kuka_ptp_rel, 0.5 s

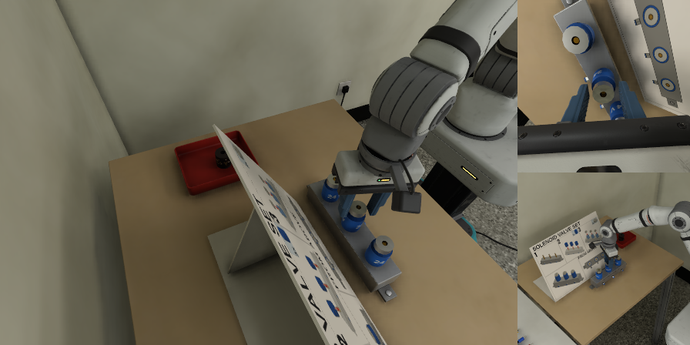R joints -15 27 98 0 55 127, 580 139 93, 0 0 -100, 93 -37 0, 40. Torso joints 408. Base. Camera 854 316 514, -28 -58 -76, -90 43 1

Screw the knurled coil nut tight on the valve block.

PTP_REL {A1 0.03, A2 -0.06, A3 0.04, A4 0.07, A5 0.01, A6 -64.74}
